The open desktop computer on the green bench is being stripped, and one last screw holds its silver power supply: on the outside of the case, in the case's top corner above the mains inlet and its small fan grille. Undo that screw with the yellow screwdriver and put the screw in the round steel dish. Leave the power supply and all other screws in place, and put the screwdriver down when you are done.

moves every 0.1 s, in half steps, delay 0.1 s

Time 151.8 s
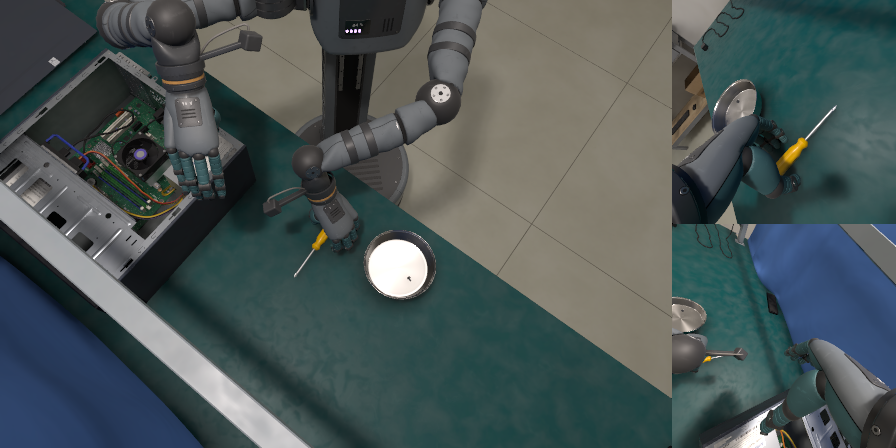C570 R454681345500600500512500401096t515488623i521606624m504606625r487607622l472604602e412672406 L499753339486598515435479573052t515486624i521418626m503420626r488421622l472418609e550690380

L506430510i500504500
L511420514
L514420519
Re500500500 L516432518e514456496
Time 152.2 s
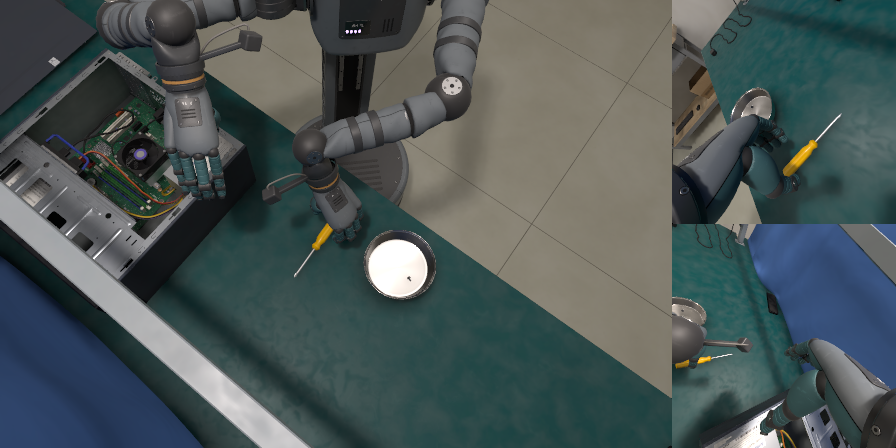C570 R454681345500600500512500401096t515488623i521606624m504606625r487607622l472604602e412672406 L500738341486598515435479573051t515486624i521420626m504420626r488421622l472418609e553682378

L511448514e509456499
L508466509e503472501
Le500496500
L502496503
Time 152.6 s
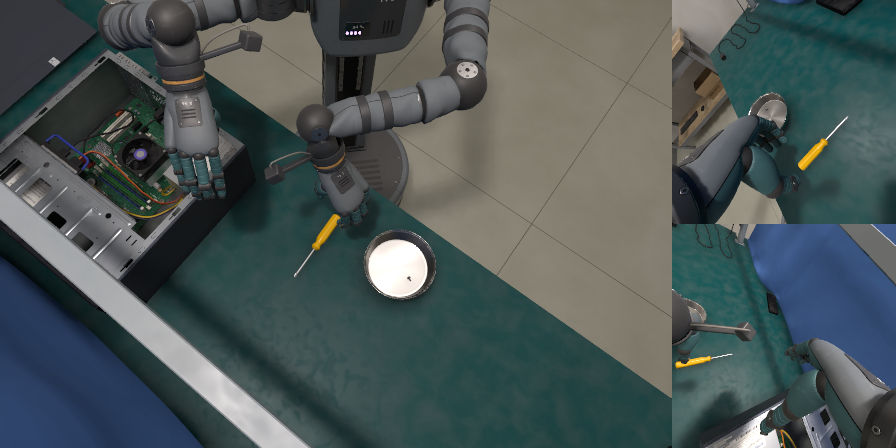C570 R454681345500600500512500401096t515488623i521606624m504606625r487607622l472604602e412673406 L502726343486598515435479573051t515486624i521420626m504420626r488421622l472418609e557674377

hold
hold
hold
hold
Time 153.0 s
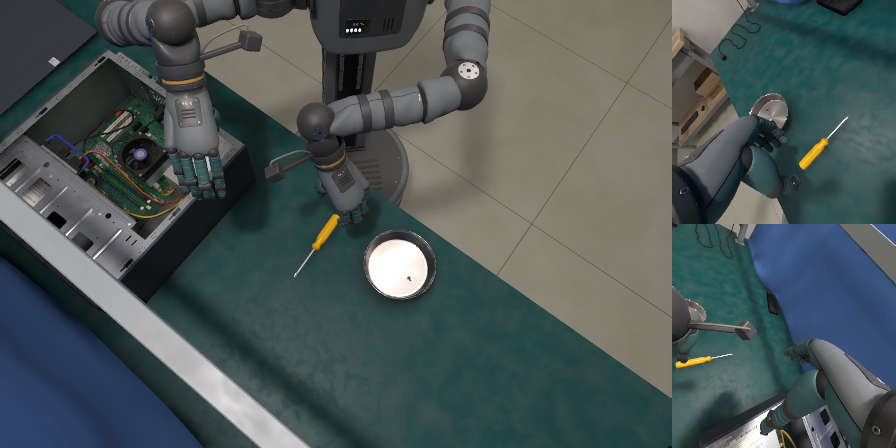C570 R454681345500600500512500401096t515488623i521606624m504606625r487607622l472604602e412671407 L502726344486598516435479573051t515486624i521420626m504420626r488421622l472418609e557674377

hold
hold
hold
hold
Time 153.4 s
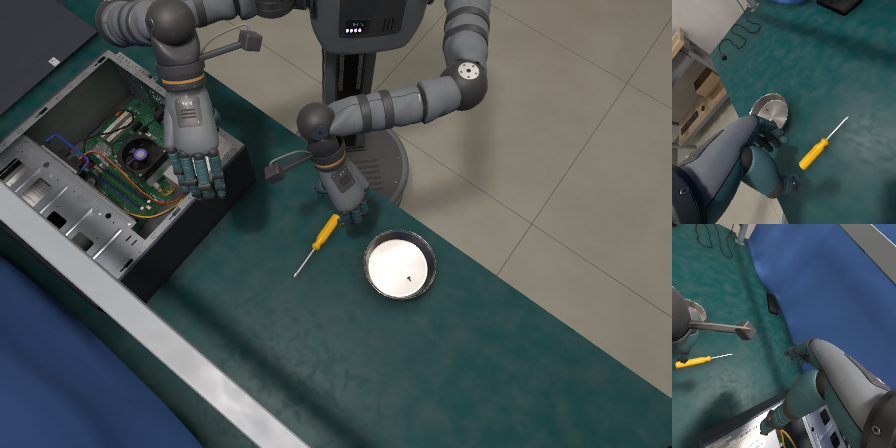C570 R454681345500600500512500401096t515488623i521606624m504606625r487607622l472604602e412671407 L502726344486598516435479573051t515486624i521420626m504420626r488421622l472418609e557674377

hold
hold
hold
hold
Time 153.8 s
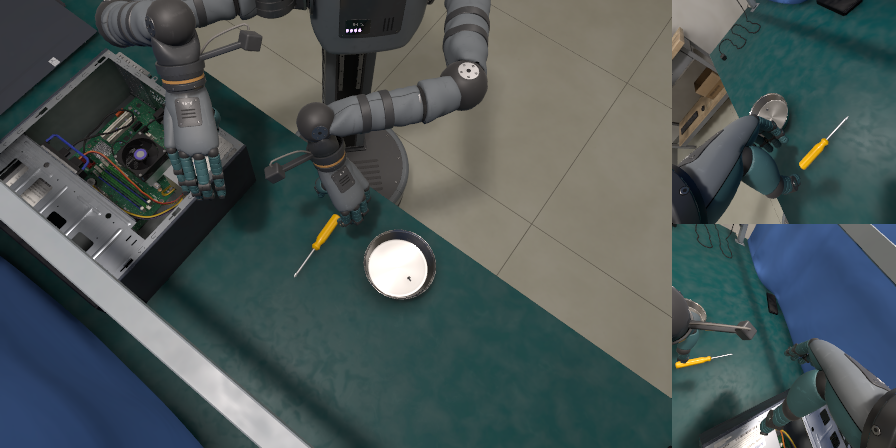C570 R454681345500600500512500401096t515488623i521606624m504606625r487607622l472604602e412671407 L502726344486598516435479573051t515486624i521420626m504420626r488421622l472418609e557674377

done
